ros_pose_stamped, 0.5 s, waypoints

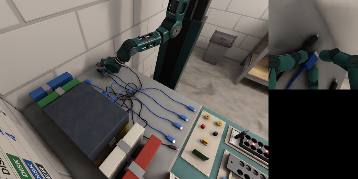R 393 -253 21, -2 -76 -65, -87 -30 38, 25, tips 0 -20 152, 18 11 152, -18 11 152. Base. Camera 779 236 542, -53 -36 -77, -59 81 3
pose: {position: {x: 0.3925, y: -0.2530, z: 0.0207}, orientation: {x: 0.782, y: -0.464, z: 0.202, w: 0.364}}
gripper: {position: 0.0248}
thumb: {thumb_x: 0.0000, thumb_y: -0.0197, thumb_z: 0.1517}
index: {index_x: 0.0184, index_y: 0.0106, index_z: 0.1520}
middle: {middle_x: -0.0183, middle_y: 0.0106, middle_z: 0.1524}
base: {forward: 0.0000, left: 0.0000, turn_left: 0.000}

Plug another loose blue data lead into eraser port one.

pose: {position: {x: 0.3913, y: -0.2533, z: 0.0179}, orientation: {x: 0.782, y: -0.464, z: 0.200, w: 0.363}}
gripper: {position: 0.0169}
thumb: {thumb_x: 0.0000, thumb_y: -0.0178, thumb_z: 0.1522}
index: {index_x: 0.0130, index_y: 0.0078, index_z: 0.1521}
middle: {middle_x: -0.0160, middle_y: 0.0093, middle_z: 0.1517}
